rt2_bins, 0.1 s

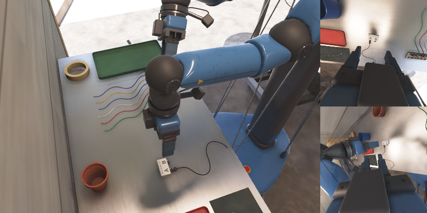R 560 105 286, 40 56 -72, -11 -75 -65, 26. L 620 221 164, 0 0 -100, -15 -99 0, 72. Camera 778 559 729, -26 -59 -76, -91 41 0

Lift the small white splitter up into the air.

0 128 128 123 128 128 128 184 128 128 123 128 128 128 60
